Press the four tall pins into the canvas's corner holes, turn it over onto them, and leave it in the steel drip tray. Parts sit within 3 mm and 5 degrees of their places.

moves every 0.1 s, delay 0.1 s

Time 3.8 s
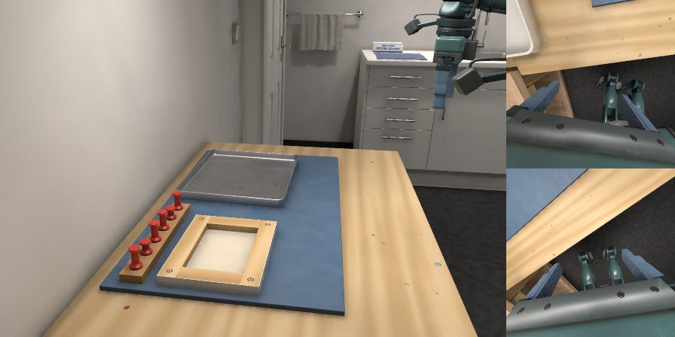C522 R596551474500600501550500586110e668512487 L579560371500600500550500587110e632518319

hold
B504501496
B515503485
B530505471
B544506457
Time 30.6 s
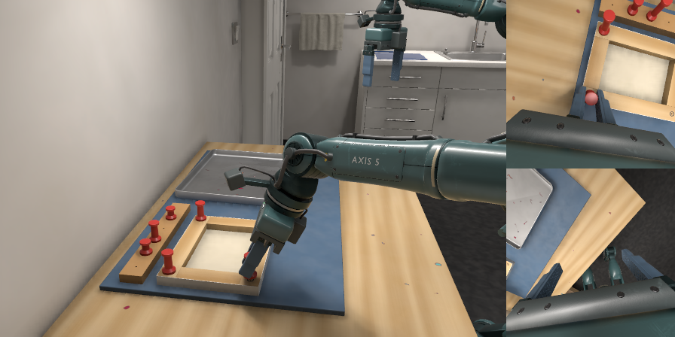C522 R579550527500600501575500566110e652511516 L496603402458591507516500599019e571540345

hold
hold
L499506500
L499510500
L499513500
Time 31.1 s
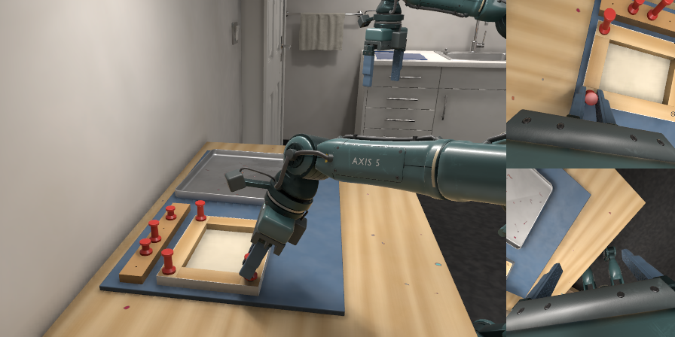C522 R580550527500600501575500566110e652511516 L496604401458591507516500599019e571540345

L499516500
L499516500
L499515500
L499516500
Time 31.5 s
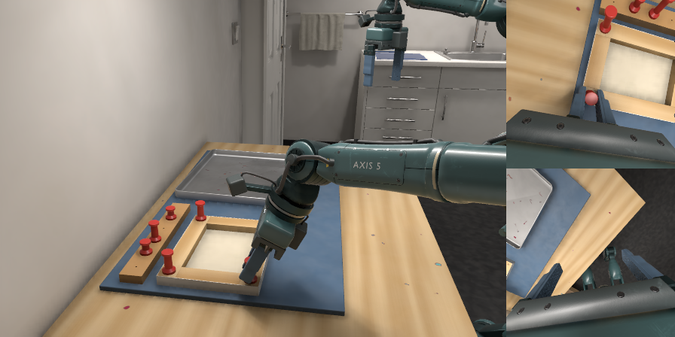C522 R580550527500600501575500566110e652511516 L496605401457590507516500599019e571540345

L500515500
L500510500
L500505500
L500500500
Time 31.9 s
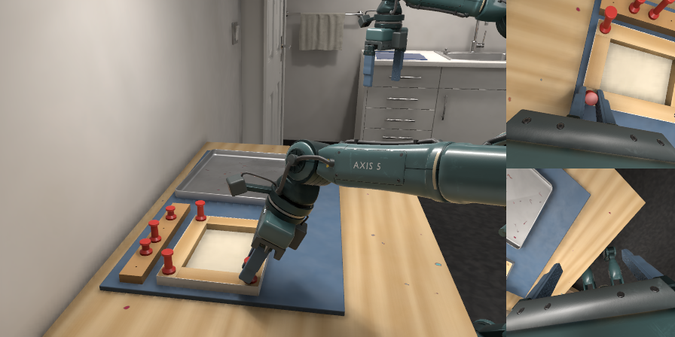C522 R579551527500600501575500566110e652511516 L496605401457590507516500599019e571540345

L500497500
L500496500
hold
hold
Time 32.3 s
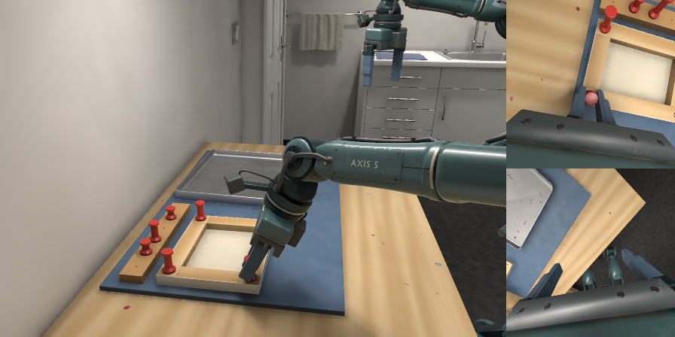C522 R579550527500600501575499566110e652511516 L496605401459591507516500599019e571540345

L500499500
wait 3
L500499500
hold
hold
L500499501501500500515
hold
hold
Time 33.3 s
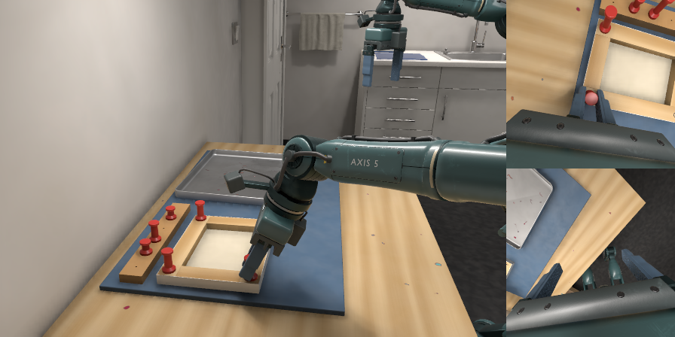C522 R579550527500600501575499566110e652511516 L496604402459591507516500599023e571540345

hold
hold
hold
L500496499
L500488499
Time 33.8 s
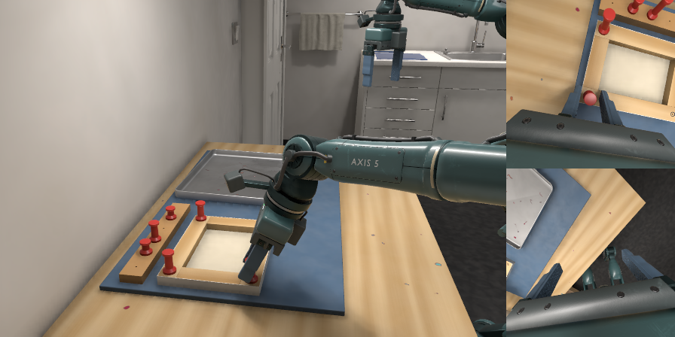C522 R579551527500600501575499566110e652511516 L496604402459591507516500599034e571540345

L495478504
L485472511
L473476519
L461487527
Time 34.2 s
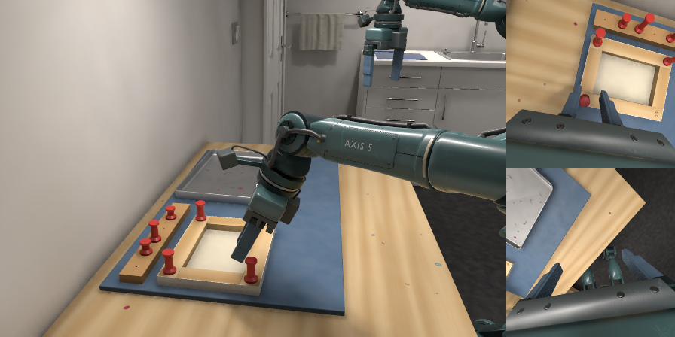C522 R579550527500600501575499566110e652511516 L492595404458591507516500599034e569541346

L462497527
L472501520
L481500513
L484499512
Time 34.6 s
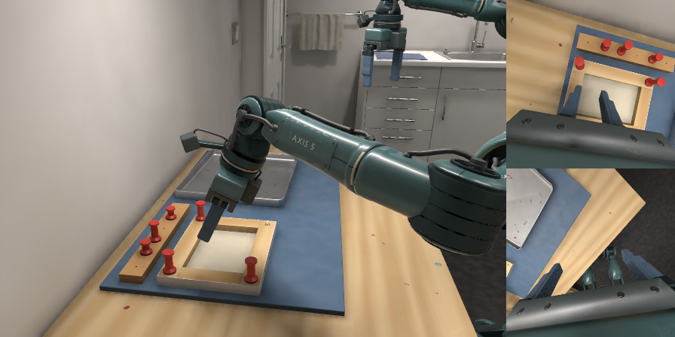C522 R579550527500600501575499566110e652511516 L477593414459591507516500599034e550553356

L484500510e477546517
L484502507e474570526
L482503510e474567538
L478501517e476544545
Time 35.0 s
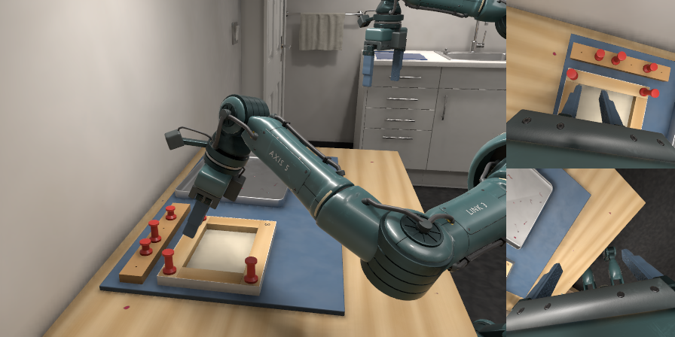C522 R579550527500600501575499566110e652511516 L470593418459591507516499599034e540577366

L475499520500500500500
L472499521
L466499524
L462500527
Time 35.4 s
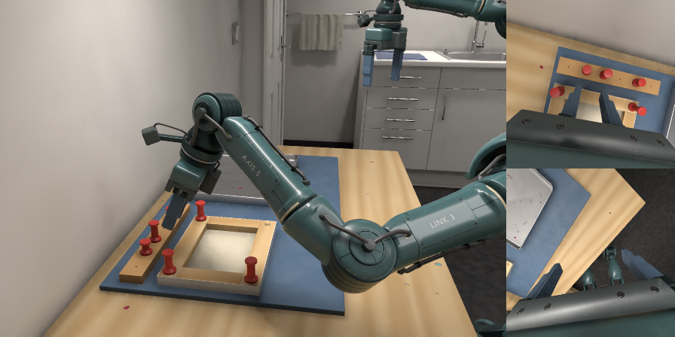C522 R579550527500600501575499566110e652511516 L459593427459591507516499599034e532583386

L472504521
L485508511
L494507502
L498504501
